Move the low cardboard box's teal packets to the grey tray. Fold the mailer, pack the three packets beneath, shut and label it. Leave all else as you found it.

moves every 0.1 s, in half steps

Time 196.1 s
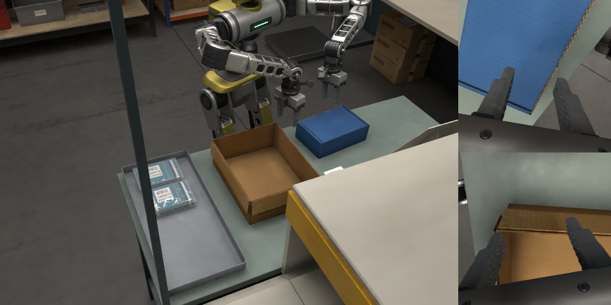C541 R551757593500600500565499424068e485678574 L597758624509599486438516577044e629688692

R467500484 L471504389456512471500e470502434
R468500483 L472502390456512471500e465510433
R468498483 L472500390456510471500
R466500482 L472498390455512469500
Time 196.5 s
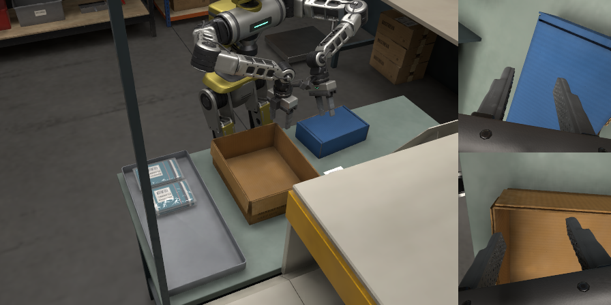C541 R543757589501600500565499424068e477679574 L590758600527585454452553570044e621690677

R467500484 L470498391455512469500
R467500484 L469498392454512472500
R469500484 L471500393454512472500
R481500490 L480512397462510475500e441548447
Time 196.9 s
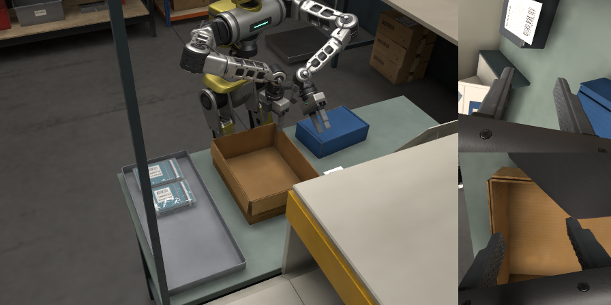C541 R536757586501600500565499424068e468680574 L584758576537558427472582550044e610698664

L495530403472506481500e442552458
L513550417484504490500e448558469
L525562435e456554480
L521542462e471534488
